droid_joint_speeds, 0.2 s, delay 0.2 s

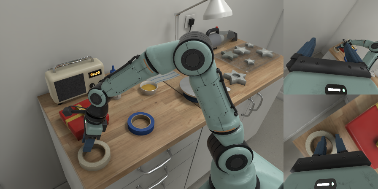R joints 32 2 -16 108 7 34 144, 260 -515 904, 31 -9 -95, -35 -94 -2, 32. L joints -42 -41 -12 132 36 26 135, 227 68 1234, 56 -81 -14, -74 -57 36, 94. Torso joints 282. Camera 399 -19 1510, -48 -63 -61, -81 59 3

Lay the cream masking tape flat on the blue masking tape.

[-0.05, -0.16, -0.01, 0.07, -0.34, 0.13, 0.29, 0.43, 0.00, -0.01, -0.01, 0.00, 0.00, 0.01, 0.00, 0.00, 0.000]
